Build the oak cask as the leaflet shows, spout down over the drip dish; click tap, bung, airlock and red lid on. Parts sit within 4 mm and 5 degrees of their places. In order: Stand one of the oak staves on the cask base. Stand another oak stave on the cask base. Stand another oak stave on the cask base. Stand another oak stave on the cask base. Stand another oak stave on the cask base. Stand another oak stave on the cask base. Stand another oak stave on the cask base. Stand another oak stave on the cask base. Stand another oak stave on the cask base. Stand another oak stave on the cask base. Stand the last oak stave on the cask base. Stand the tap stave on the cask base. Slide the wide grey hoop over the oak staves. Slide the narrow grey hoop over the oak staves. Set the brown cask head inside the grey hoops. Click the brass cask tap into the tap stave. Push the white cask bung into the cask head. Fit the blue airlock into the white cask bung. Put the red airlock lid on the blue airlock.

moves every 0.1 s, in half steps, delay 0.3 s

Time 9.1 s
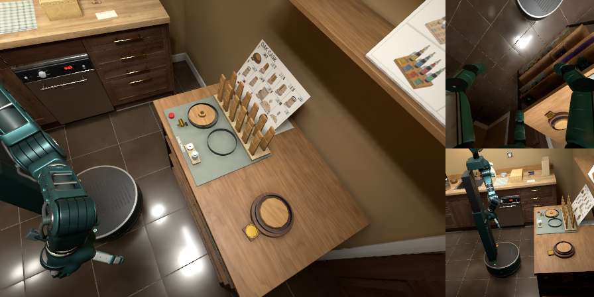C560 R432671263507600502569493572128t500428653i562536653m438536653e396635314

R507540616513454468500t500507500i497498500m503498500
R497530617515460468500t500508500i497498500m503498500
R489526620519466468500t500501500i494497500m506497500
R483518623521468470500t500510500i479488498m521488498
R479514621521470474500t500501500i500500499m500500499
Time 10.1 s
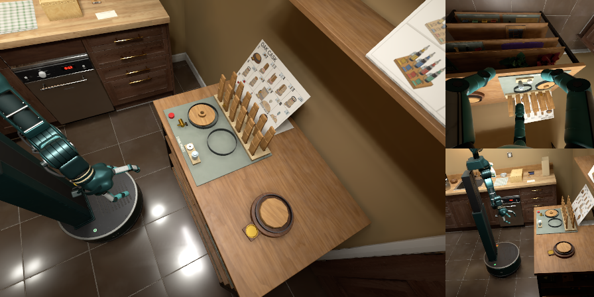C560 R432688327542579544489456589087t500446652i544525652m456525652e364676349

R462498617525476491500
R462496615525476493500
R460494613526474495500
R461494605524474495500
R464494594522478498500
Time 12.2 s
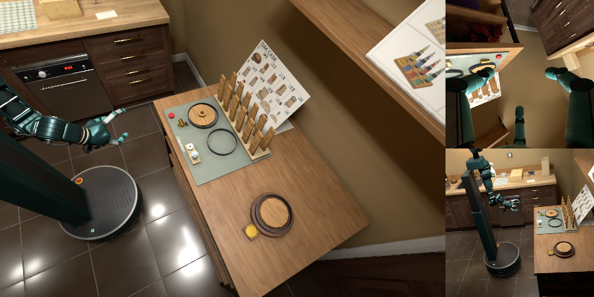C560 R414685376531548582456431557100t500442652i550529652m450529652e340681366

B500500422
R500500498 B500500418
R500500498500502500500 B500500417
B500500418
B500500420
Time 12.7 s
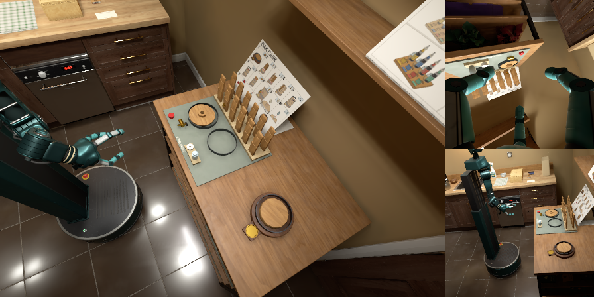C560 R416685353550548572471431566100t500442652i550529652m450529652e342681362

B500500422
B500500426
B500500433
B500500441
B500500449
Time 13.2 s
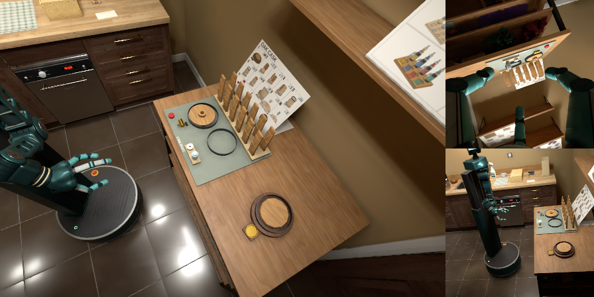C560 R410685324571548552494431572100t500442652i550529652m450529652e343681356

R502500502 B500500459
B500500469
B500500481
R500500502 B500500491
R500500502500498500500
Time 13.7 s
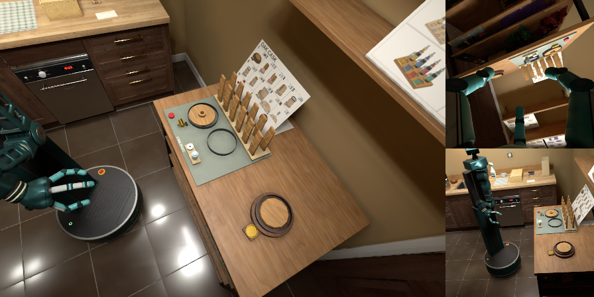C560 R403685309579548538507431572100t500442652i550529652m450529652e343681353

hold
hold
B500500500
B505500495
B514500486
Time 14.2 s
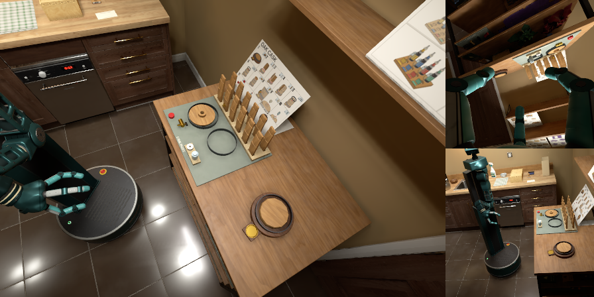C560 R402685306580548536509431572100t500442652i550529652m450529652e343681352

B526499475
B536499464
R510504495 B546498456
B554498448
B561497441
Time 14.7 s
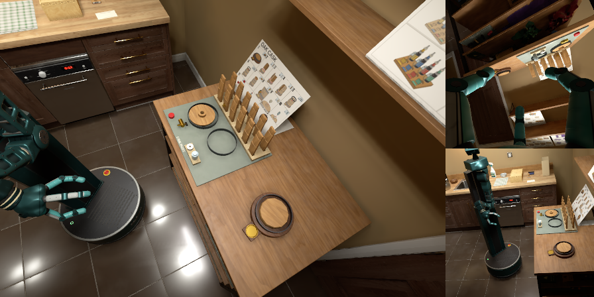C560 R405685301582548531513431571100t500442652i550529652m450529652e348681350

B565496436
B568496434
B569496434
B569496434
R498500498 B566496435
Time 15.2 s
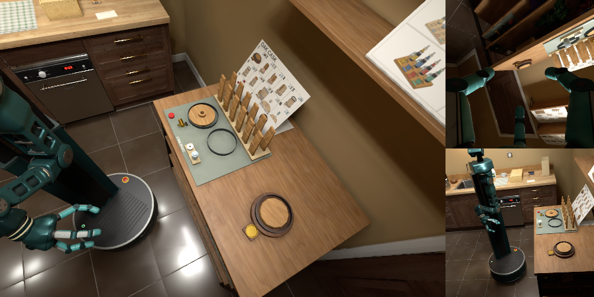C560 R421685273587548514527431567100t500442652i550529652m450529652e373681334

B562496441
B554497448
R496498502 B547498456
B537498465
B527499474
